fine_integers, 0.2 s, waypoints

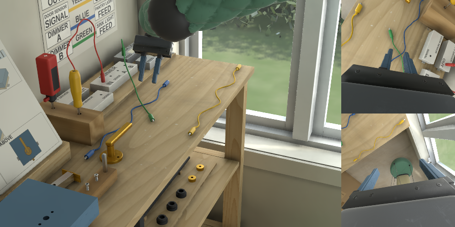R 637 -68 341, 0 0 -100, 0 -100 0, 110. L 818 270 91, -23 54 -81, 86 51 9, 30. Camera -252 1356 795, 59 -65 -48, -75 -66 -2
63706,-6818,34063,31410,-22,-31,11000,81771,26965,9072,-12537,-22753,-5134,2961

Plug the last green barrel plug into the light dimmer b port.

63715,-6782,34074,31402,-20,-29,11000,77705,30884,8336,-9900,-24206,-3569,2961
